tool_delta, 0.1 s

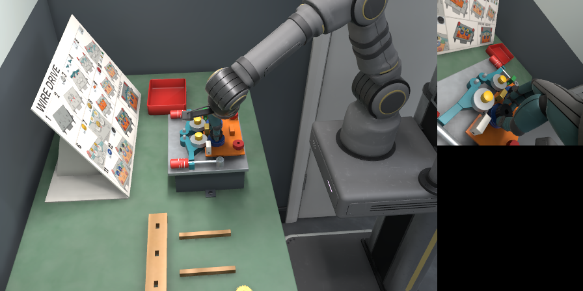R -6 644 789, 1 100 0, -9 0 100, 20, tips 14 23 104, 20 56 105, 4 56 105. Base. Camera 1583, 0 66 76, 100 0 0

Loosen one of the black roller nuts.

R500500500500500497485t498531486i498483494m500486494 B500500500
